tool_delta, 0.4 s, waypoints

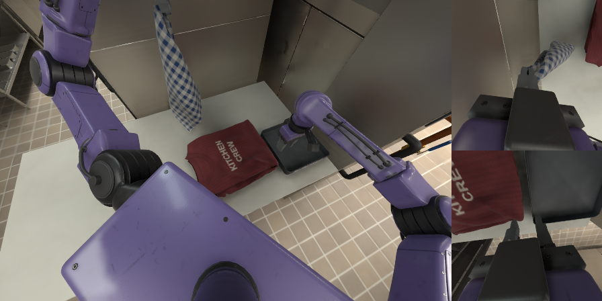R 232 513 296, 0 100 0, 91 0 42, 36. L -166 175 543, 1 87 49, 5 49 -87, 2. Base. Head 36 62. Camera 676, 0 88 47, 100 0 0

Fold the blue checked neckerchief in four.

R500500500 L500500500500500500498 B473500511 E499500
